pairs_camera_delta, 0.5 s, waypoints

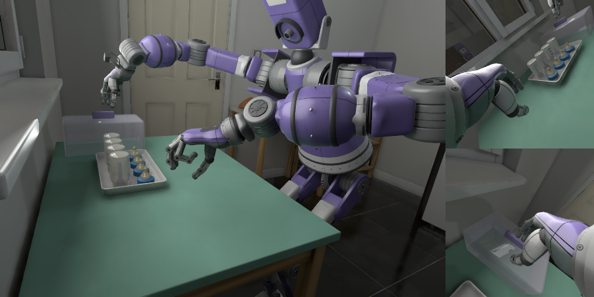R -430 -174 1000, -23 95 21, -66 -31 68, 42, tips 15 18 124, 24 76 126, 6 75 125, -10 40 66. L -89 48 631, -43 84 32, 89 45 0, 40, tips 15 -20 124, 24 -75 125, 7 -74 125, -10 -40 66. Base. Camera 1142, 7 -95 -30

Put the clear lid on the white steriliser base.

R: position x=-39 y=-2 z=+32 rotation rx=-3.0 ry=+13.7 rz=+2.9 grip=+1 thumb thumb_x=+0 thumb_y=-1 thumb_z=+0 index index_x=+0 index_y=+0 index_z=+0 middle middle_x=+0 middle_y=+0 middle_z=+0 ring ring_x=+0 ring_y=+0 ring_z=+0 | L: position x=+0 y=+0 z=+0 grip=+1 thumb thumb_x=+0 thumb_y=+0 thumb_z=+0 index index_x=+0 index_y=+0 index_z=+0 middle middle_x=+0 middle_y=+0 middle_z=+0 ring ring_x=+0 ring_y=+0 ring_z=+0
